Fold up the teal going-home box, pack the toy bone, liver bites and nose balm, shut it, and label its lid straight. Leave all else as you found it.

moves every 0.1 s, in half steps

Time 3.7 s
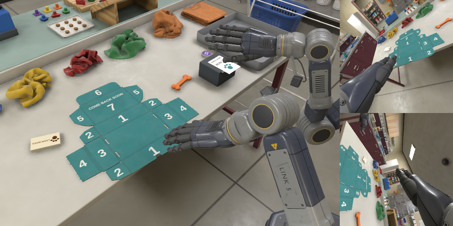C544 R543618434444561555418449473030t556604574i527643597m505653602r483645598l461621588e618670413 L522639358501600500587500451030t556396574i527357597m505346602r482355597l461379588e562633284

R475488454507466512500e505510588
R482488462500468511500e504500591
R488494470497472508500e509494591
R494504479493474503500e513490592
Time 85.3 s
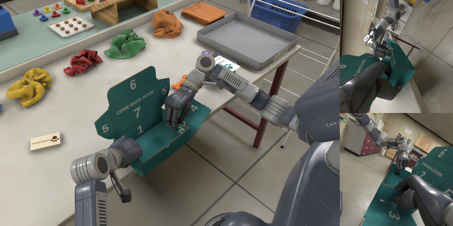C544 R504681422485591462430463439000t517548621i523559626m505549621r489543556l478542551e593672431 L467682386482589543426516434004t516459622i523440625m507440624r490457556l478458551e460664277

hold
L501500501497498500500t502481492i499509497m499511495
L501502504483494500500t501489495i499505498m499507496
L501506504472492500500t501489496
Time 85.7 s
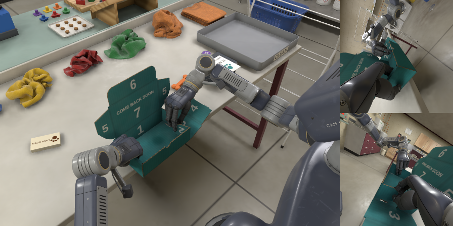C544 R504681422485591462430463439000t517548621i523559626m505549621r489543556l478542551e593672431 L467682386481592535428511431004t516460622i523440625m506440624r490457556l478458551e459661279

L501514504475492506500
L503522503480492511500t501487495m500507497
L501530501483492511500t501486495i500505499e489476517
L500536500486494508500t502487495i499507498m500506498e493486513
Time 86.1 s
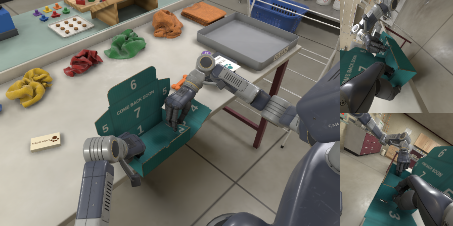C544 R504681422485591462430463439000t517548621i523559626m505549621r489543556l478542551e593672431 L467683387472593522432497427005t515461623i523441624m506441623r490457554l478458551e455653284

L500540500i499506498e500504508
L499544499t502487495m500505499e503512503
Le504516499
hold
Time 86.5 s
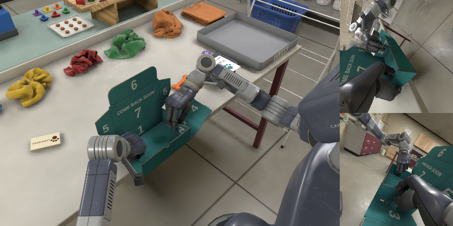C544 R505681422485591462430463439000t517548621i523559626m505549621r489543556l478542551e593672431 L467683387470593522433496426005t515463623i523443623m506443623r490457553l478458551e454652285

Lt502486495i500503499m500503499
Ri498484494m500496499
Rt502511495i499488496m500497499 L496538496
R500502500t500503499i500497499m500499500 L496528496
R500500500t500499500i499501500m500501500 L497520494
R500496500t500498500i499502500m500503500 L496518496
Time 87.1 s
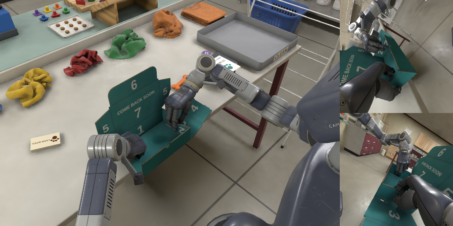C544 R505681422485591462430463439000t517548621i524560626m505549622r489543556l478542551e593672431 L467683387470593521432495427005t515463623i523443624m506443623r490457553l478458551e454652285

R500492497t500500499i499499500m500500499
R500482497t500499500i499500500m500502500
R501468499t499494500i499504499m500505500
R500446500t498482502i500513499m500517502r500500503l500499501
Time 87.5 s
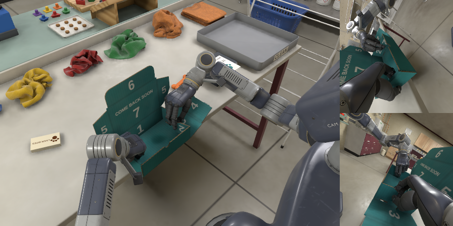C544 R505677422485591462430463439000t518546621i522562626m505551621r489543556l478542551e592670432 L467683387471593520432495426005t514463623i523443624m506443623r490457554l478458551e454652285

R508436500499502504500t498489502i501505499m501509503r500498506l501498505e504474516
R544456502496510513500t498484502i501508499m501516503r500499504l500499504
R581484505493518521500i501501500m501507502r500498505l501498504
R595502505493522524500t499486501i500507500m500513501r500500502l501499504 L500516497
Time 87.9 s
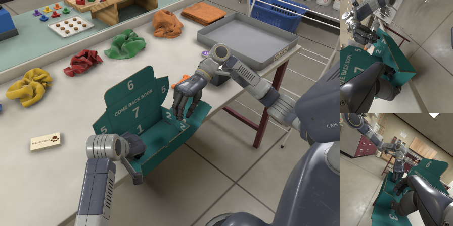C544 R514667422474588461429455445026t515528623i523571625m506568625r490542561l478540555e602674430 L467683387471593520432495426005t514463623i523443624m506443623r490457554l478458551e454652285

R593512503493522524500t500494501i500501500m500504500r500500502l501499504
R589524502491520525500t500490501i500506500m500509500r500500502
R583538502491520525500t500495500i500502500m500503500
R574556503493522524500t500492500i500507500m500508500r500500502e533570386
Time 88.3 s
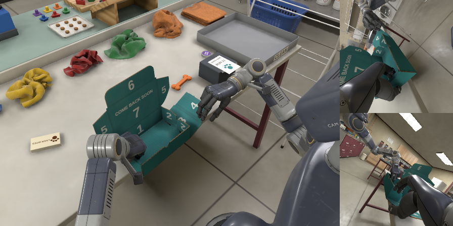C544 R533672423451579463432438460044t515518625i523576625m506576625r490541564l479539559e617692410 L467683387471593520432495426005t514463623i523443624m506443623r490457554l478458551e454652285

R559570503493522524500t500497500i500503500m500503500r500499501e510562380
R535580507493522524500t500493500i500507500m500507500r500499501e485552385
R513586513494522525500t500496500i500503500m500503500
R486580523494522525500t500493500i500507500m500507500r500500501
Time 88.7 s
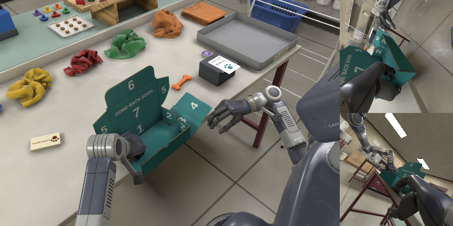C544 R541688425430564470440424476056t515511624i523582625m506582625r490540565l479539559e614703384 L467683387471593520432495426005t514463623i523443624m506443623r490457554l478458551e454651285

R470564527494520523500r500500501
R479536515497512511500
R493510504
hold
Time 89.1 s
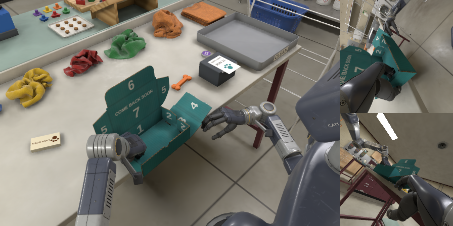C544 R536697429421556475447417484065t515507624i524587625m506587625r490540566l479539559e611705379 L467683387471593520432495426005t514463623i523443624m506443623r490457554l478458551e454651285

hold
hold
hold
hold
R499498501
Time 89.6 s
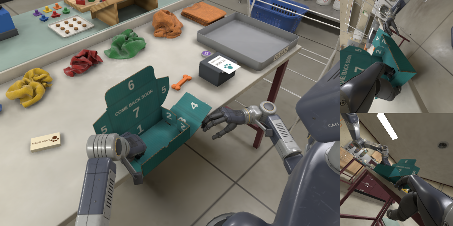C544 R536697429421556476446417483065t515507624i524587625m506587625r490540566l479539559e611705379 L467683387471593520432495426005t514463623i523443624m506443623r490457554l478458551e454651285

hold
R500500500
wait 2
R489476508
R473438521501498501500
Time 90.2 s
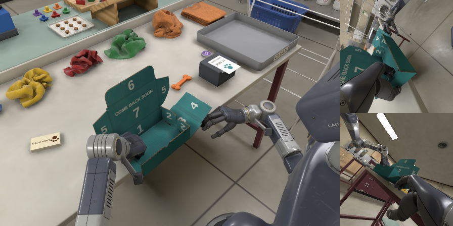C544 R535694430421556476446417484065t515507624i524587625m506587625r490540566l479539559e611705381 L467683387471593520432495426005t514463623i523443624m506443623r490457554l478458551e454651285

R462414530501496501500
R457408531499496501500t500501500i500499500m500499500e518468586
R452416511499492501500t500504500i500498500
R445430481500488500500t500508500i500496500m500496500r500500498l500501499
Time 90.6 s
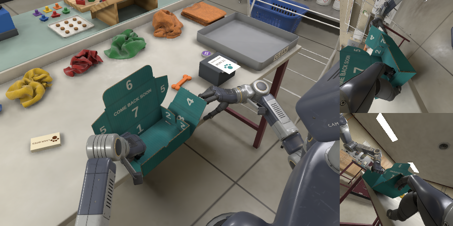C544 R525675435422556471448417481063t515508624i523586625m506586625r490540566l479539559e614698399 L467683387471594520433495426005t514463623i523443624m506443623r490457554l478458551e454652285

R435448463501480499500t501511499i500495500m500495499r500500497l501500497
R429466454503474494500t501511499i500494500m500494499
R432486454506468489500t500509499i500495500m500494499r500500497l501501497
R439504456511464483500t499498501i500499500m500500501r500500502l500500503e460450571
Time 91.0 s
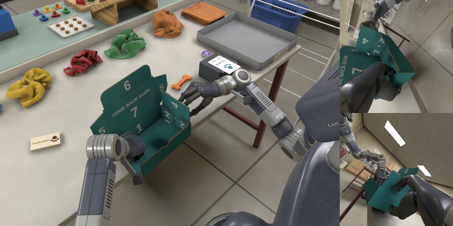C544 R511667426432561458448420468044t516520624i523578625m506580624r490540563l479539556e608691413 L467683387471594520433495426005t514463623i523443624m506443623r490457554l478458551e454652285

R452518466517468477500t499497501i500499500m500500501r500500503e464446566
R466528477521474473500t500495501i501505501m500499501r500500502
R483528489523484475500r500500501 Lt503485495
R494524497521492479500t500501500m500500501 Lm500502499
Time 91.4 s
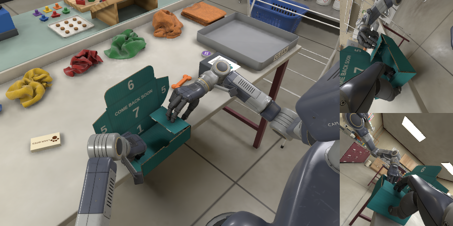C544 R505672421454577457444436447048t515516625i524579625m506579625r490540565l479539560e601680425 L467683387470593520432494427005t514464623i523443623m506443623r490456555l478458551e454651286

R499520501521496479500t500505499i500498500m500499500l500500499
R499516501524496476500t500509499i499495500m500497500r500500498l500500498
R497512500531498480500m500496499r500500497l501500497 Li500502500
R493512499541498493500t500506499m500496499r500500497e504472518
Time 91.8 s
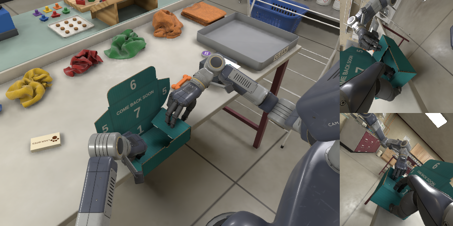C544 R505676422468590472437457435039t515523624i523577625m506578625r490540564l479539558e599673430 L468683387470593520432493427006t514464623i523444623m506443623r490456556l478458551e454651286

R492516497548500503500i500496499r500500497l501500497e513482513
R493520496552506504500r500500497
R493518496552510504500m500499500 Lm500501500
R493516499552512504500t500502500i500496500m500498500r500501498l500501499
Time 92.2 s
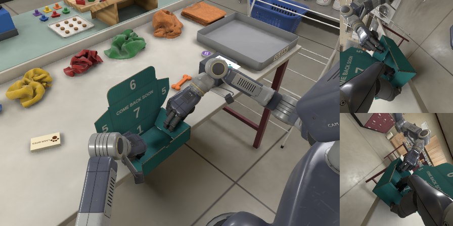C544 R503680423465593508435483426034t515527623i523575625m506575624r490540561l479539555e602671432 L468683387470593519432493427005t514464623i523444624m506443623r490456556l478458551e454651286

R496510499545512500500i500496500l500501499 Li499502499
R497504500528512492500i500496500m500498500 Lt504484495
R499502501516508490500t500503500i500495500m500497500r500501499l500501499 Lm500502499
R500502500t500504500i500495500m500497500r500501498l500501499
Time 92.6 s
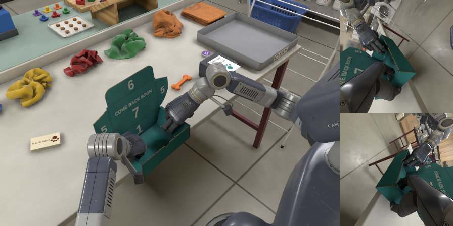C544 R502681424470590533429503429029t515529623i524573625m506573624r490541560l479540554e602667434 L467683387470593519432494427005t514463623i523443624m506443623r490456556l478458551e454651286

Rt500505499i500494499m500497499l500501498 Li500503499
Rt500506498i499494499m500496499r500501498
Ri499493499l500501498
Rt501508498i499492499m500496499l501500500
Rt501509498m500496499r500500501l500499501
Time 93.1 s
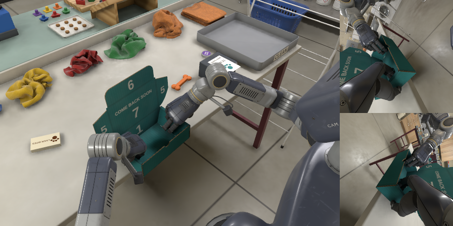C544 R502681423471590533429503429023t515532622i523571625m506569624r490542557l478542552e602667434 L467683387470593520432494427005t514463624i523443624m506443623r490456556l478458551e454651286

Rt501510497i500491498m500496499
Rt501511497i499490498m500495499r500499502l500499502
Rt501512497i499489498m500494499
Rt501514496
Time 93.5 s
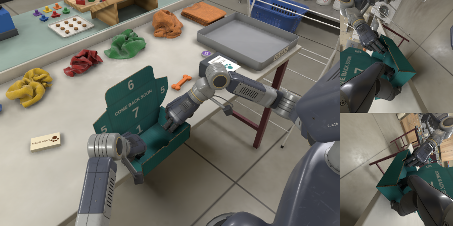C544 R503681424471590533429503429021t515533623i523570625m506568624r490541559l478540554e602667434 L467683387470593520432494427005t514463624i523443624m506443623r490456556l478458551e454651286

R501502501497498503500t502515495i499489497m499493498
R503502503491494508500t502517494i499488497m499492497
R504502504487490513500t502518494i499487497r499501499l500501499
R506500506486490514500t502519493m500492497 Lt504484494
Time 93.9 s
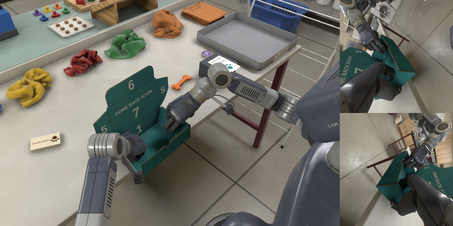C544 R503681424464589527432495426020t516534623i524569625m506567624r490542559l478540554e604671432 L467683387470593520432494427005t514464624i523443624m506443623r490456556l478458551e454651286

R506500506484490513500t502519493i498486496m500491497
R506502506484490513500t502520493i498484496m500490497
R506502506489492511500t501520492m500489496r500500499
R503500503t501521492i498483495m500488495l501500499 L496516496
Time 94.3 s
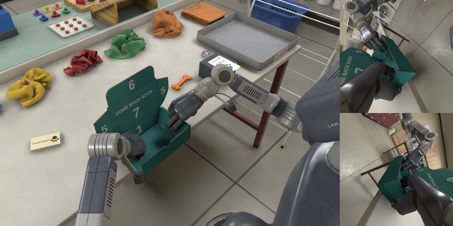C544 R503681424454588515439481423018t516536623i524569626m506567625r489543558l478541553e607676428 L467683387470593520432493427005t514464624i523443624m506443623r490456556l478458551e454651286

R501500501499500501500t501521491i498482494m500486494
Rt502522490i498481494r500500499
Rt502524490m499486494
R501500501504502496500
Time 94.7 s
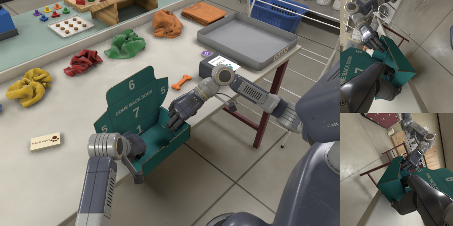C544 R503681424454588515439481423017t516536622i524569626m507567625r490543558l479541552e607676428 L467683387470593520432493427005t514464623i523443624m506443623r490456556l478458551e454651286

R500502497514508486500t502525489i498480494m499485494r500500499l500501499e497472520
R500504497520514480500
R499504499520514480500t502526488m499485494r500500499
R500504500513508487500
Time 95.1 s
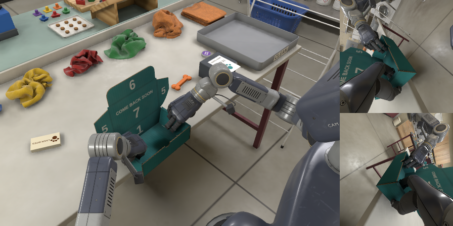C544 R503682424466590528431497427014t516536623i524565625m506564623r490543557l478542551e605669432 L467683387470593520432493427005t514464624i523443624m506443623r490456556l478458551e454651286

R503502503500500500500
R504498504490492510500t502527487i498487495m500491496
R504498504483488517500 Lm500501500
R504498504484490515500t502530486i497485495m500489496r500500499
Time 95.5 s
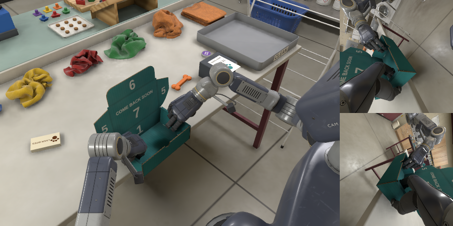C544 R503681424460589521435489425011t516536623i524563624m506562623r490543556l478542551e606673430 L467683387470593520432493427005t514464624i523443624m506443623r490456556l478458551e454651286

R503498503491496508500
hold
Rm499487495
hold
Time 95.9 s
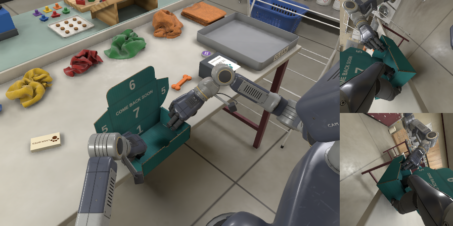C544 R504681424456588518437484424010t517537623i523563625m507562624r490544556l478542551e607674429 L467683387470593520432493427005t514464623i523443624m506443623r490456556l478458551e454651286

R500502500503502497500
R499504499510506490500
R497504497514512486500e491470520
R497504497517512483500
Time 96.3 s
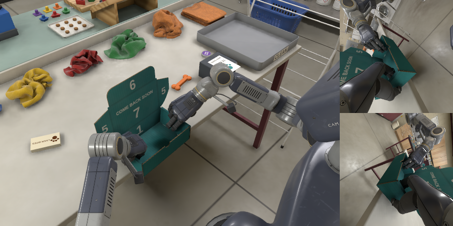C544 R503682424463589525433493426010t516537623i523562625m506562624r490543555l478542551e606671432 L467683387470593520432493427005t514464624i523443624m506443623r490456556l478458551e454651286

R499504499511508489500
R500500500499500501500
R501498501487492510500
R501498504482488515500
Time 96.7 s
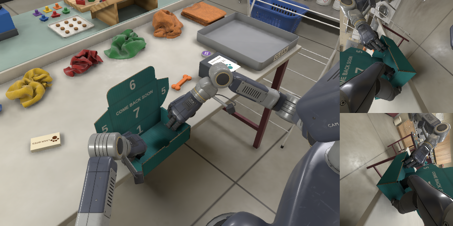C544 R503681424463590525433494426007t516537623i522559624m506559623r490544556l478542551e606670432 L467683387470593520432493427005t514464624i523443624m506443623r490456556l478458551e454651286

R501498504484490515500t501529485i499489496m499491495
R501498501491496508500 Li500502499
hold
hold
Rt500524489i499491497m500492496
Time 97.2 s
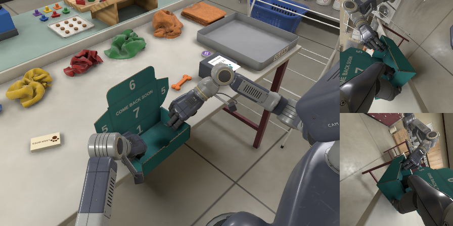C544 R503681424457588518437485424007t516537623i523560624m506560623r490544556l478542551e607674430 L467683387470593520432493427005t514464623i523443624m506443623r490456556l478458551e454651286

Rt500510497i500497499m500497499r500499500
Rt500499500i500501500m500501500r500500501
Rt500498500i500502500m500502500r500501500
Rt500497500i500503500m500503500r500501500
R500502500499500501500t500496500i500504500m500504500
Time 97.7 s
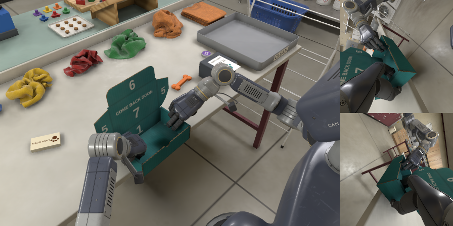C544 R504681425456588517437484424013t516534623i524563624m506562624r490545557l478542551e607674429 L467683387470593520432493427005t514464623i523443624m506443623r490456556l478458551e454651286

Rt499490500i500508500m500508500r500497503l500499501
Ri500506501m500506501r500495505l501497503
Rt499493501r500497506l501497504
Rr500500507l501499505
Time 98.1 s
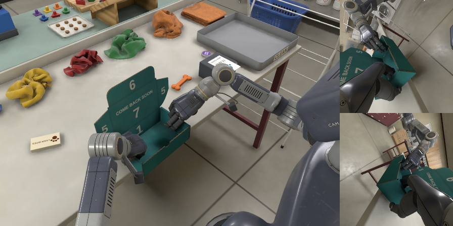C544 R504681425456588517437483424029t515525624i524570625m506569625r490541562l479539555e607674429 L467683387470593519432493427005t514464624i523443624m506443623r490456556l478458551e454651286

R497502497501500499500r500500508l500500504
R494500494507504493500r500499507l500500503 Lt505484494
R493500490516510485500i500499500r500498506
R492502489518512479500r500499504l500500502
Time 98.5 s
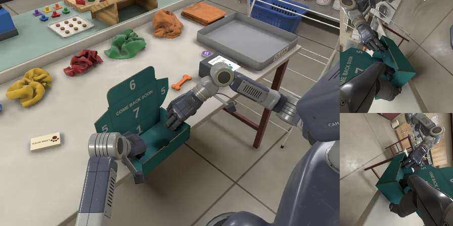C544 R503681425463589526432494427030t515524625i524569625m506569625r490539568l479539558e606671431 L467683387470593519432493427006t515464624i523443624m506443623r490456556l478458551e454651286

R490504487517512480500 Lt504483494
R493506490511508489500r500500503
R497506494506502494500
hold
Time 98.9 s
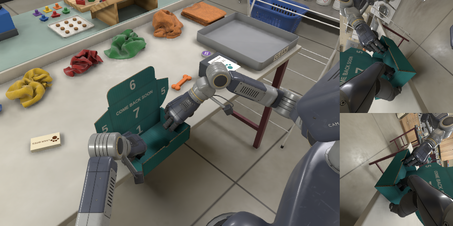C544 R503681424471590534429503430030t515524625i524569625m506569625r490539568l478539560e602666434 L467683387470593519432493427006t515464624i523443624m506443623r490456556l478458551e454651286

Rt500504500i500496500m500498501r500501500
Rt500506500i500495500m500496501r500502498 Lm499502499
Ri500495500m500496500
Rt500505500i500495500m500494500
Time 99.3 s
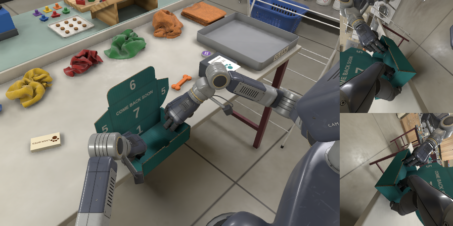C544 R503681424471590534429504430020t515530625i524564626m506566625r490540566l478539560e602666434 L467683387470593519432493427005t515464624i523443624m506443623r490456556l478458551e454651286

Rt500505500i500495500m500494500
Rt500505500i500494500
Rt500505500i500494500m500494500
Rt500500499i500494500m500494500
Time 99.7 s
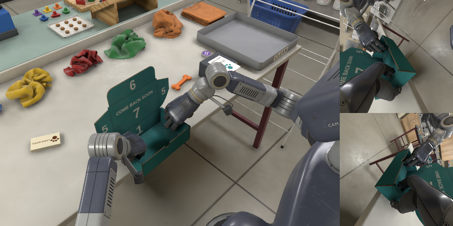C544 R503681424471590534429504430010t515533625i524559626m506559626r490540566l478539560e602666434 L467683387470593519432493427005t515464624i523443624m505443623r490456556l478458551e454651286

Rt500500499i500499499m500494499
Rt500508498i499495498m500497498
Rt502522493i498490496m500492495r500500498l501500498
Rt504533486i497484493m499487492r500500497 Lm500501500
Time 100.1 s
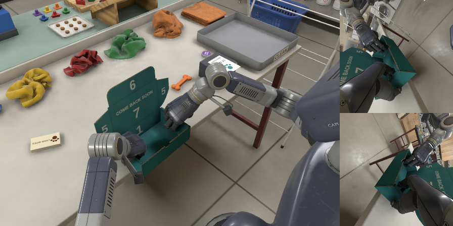C544 R503681424471590534429504430007t515535624i524557626m506557625r490541565l479539559e602666434 L467683387470593519432493427005t515464624i523443624m505443623r490456556l478458551e454651286

Rt505536482i496482492m499485491r500500497l501500497
Rt504534483r500500497
Rm499487493r500500497l501500498 Li499501500
Rl500500498
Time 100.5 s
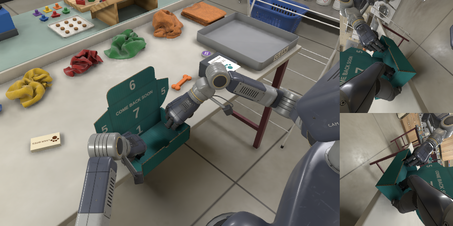C544 R503681424472590534429504430003t514537624i522555625m506555624r490540561l479539556e602666434 L467683387470593519432493427006t515464624i523443624m505443624r490456556l478458551e454651286

R497500497499498501500r500500497l500500498e503496503
R499500499494496506500
R501502501489492511500t506532484r500501497l500501498
R504502501486490514500
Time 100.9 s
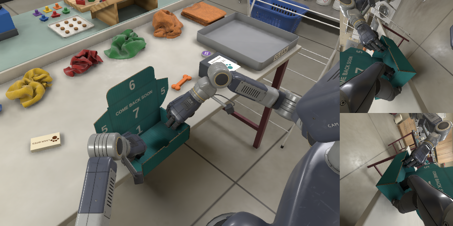C544 R503681424465590527432496427003t514538623i522556625m505556624r490541558l479540554e604668433 L467683387470593519432493427006t515464624i523443624m505443624r490456556l478458551e454651286

R503502503486490514500
R503502503486490514500m500485492r499501498l500501498
R503502503486490514500
R501502501490494510500
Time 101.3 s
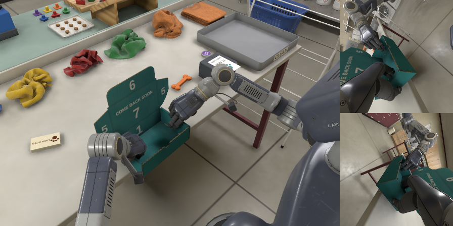C544 R503681425454588515438481424003t515539623i522556625m509557625r490542556l478541551e607674429 L467683387470593519432493427006t515464624i523443624m505443624r490456556l478458551e454651286

hold
R501500499
Rt505529486i498482492m496483490r500501500
R499500499500500497500t505527487i498484493m496485491
R499502499503504483500t504523490i499486494m497487492l500501499
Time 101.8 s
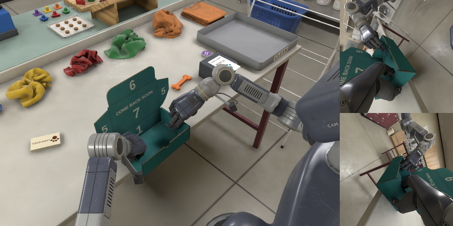C544 R503681425455588515438481424003t515539623i523557625m507557625r490542556l478541551e607675429 L467683387470593519432493427006t515464624i523443624m505443624r490456556l478458551e454651286

R496504499504510467500t504520492i498487495m498488494
R496510499509512469500t504516495i499488496m500490495
R497520497513510479500t503517494m498489495
R499528499513508484500t504516494i499489496m499490496e490480510 Lm500502499
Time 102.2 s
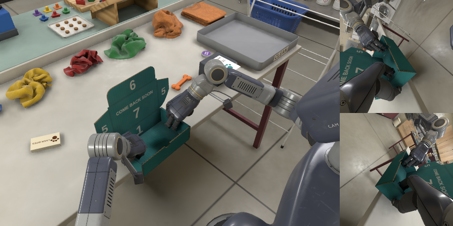C544 R503682424473593523431498428004t514537624i523556626m506556624r490543556l478542551e602666435 L467683387470593520432493427006t514464624i523443624m505443624r490456556l478458551e454651286

R500534500510504487500i499490496m499492497
R501538501504502490500t503517493i498491496m500493497 Lt503483494
R503542503t503517494r500500501
Ri498492497m500494498
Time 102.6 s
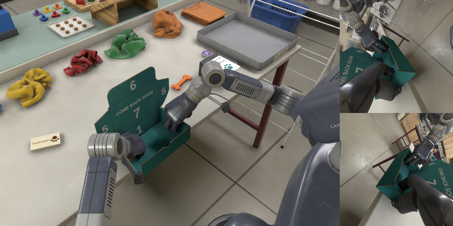C544 R503683424477593529429504430004t513536624i524555625m506555623r490543554l478542550e601663436 L467683387470593520432493427006t514464623i523443624m505443623r490456556l478458551e454651286

R504538504
hold
hold
R504518504 L497508497
R503500506 L494500500
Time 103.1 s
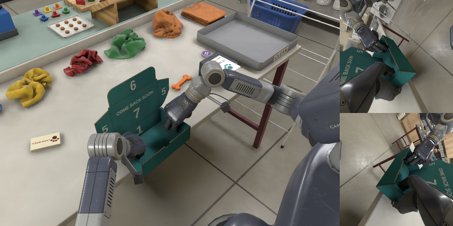C544 R503683424479593529429505430004t513536624i524555625m506555624r490543554l478542550e600663436 L467683387470593519432493427005t514463623i523443624m505443624r490456556l478458551e454651286

R494496514499502499500 L486500508500500497500i500502499
R486498523500504500500 L474500520i500503499
R476498530500504500500 L466500531501502499500t502485494m500504498
R467500535500504500500 L457502539501504499500t502485494i499506498m500506497e497492537
